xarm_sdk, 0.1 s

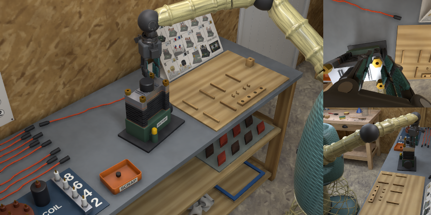R 832 -37 240, 0 -1 -100, -58 -82 1, 34. Camera 92 1217 1197, 38 -69 -62, -88 -48 -1
arm.set_servo_cartesian([832.4, -36.6, 240.4, 179.6, -0.3, -35.3])
arm.set_gripper_position(257)

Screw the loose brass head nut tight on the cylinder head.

arm.set_servo_cartesian([832.1, -36.0, 240.1, 179.9, 0.1, -16.3])
